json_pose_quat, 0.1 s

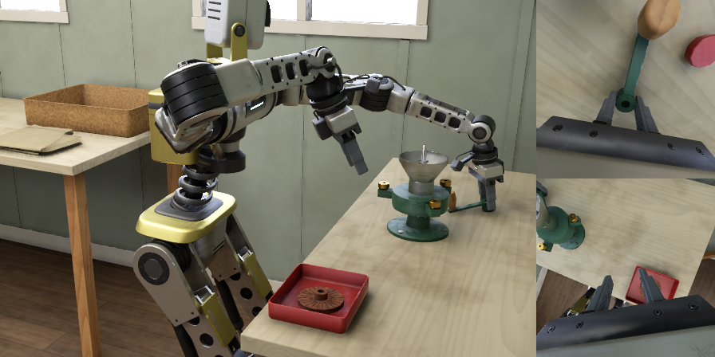R 379 -141 1064, 36 21 -91, 50 -86 0, 46. L 619 397 824, 17 9 -98, -46 89 0, 31. Base. Camera 637 -1287 1425, -34 88 -32, 93 36 0
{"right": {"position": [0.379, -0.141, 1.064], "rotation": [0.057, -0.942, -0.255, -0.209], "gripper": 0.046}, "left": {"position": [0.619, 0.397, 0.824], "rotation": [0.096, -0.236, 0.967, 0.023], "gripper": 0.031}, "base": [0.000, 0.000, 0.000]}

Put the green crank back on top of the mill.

{"right": {"position": [0.378, -0.141, 1.063]}, "left": {"position": [0.619, 0.397, 0.832], "gripper": 0.019}}
